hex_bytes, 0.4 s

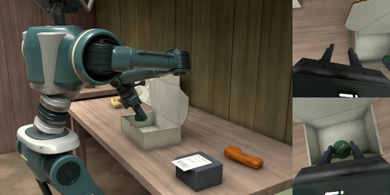R -27 428 1347, 47 85 23, 43 0 -90, 54. L -56 397 1563, 40 91 7, 15 0 -99, 46. Base. Camera 543, 0 25 97, 100 1 0

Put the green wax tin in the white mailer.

8557D592A7F37FE81890480080080080080080094A800800800
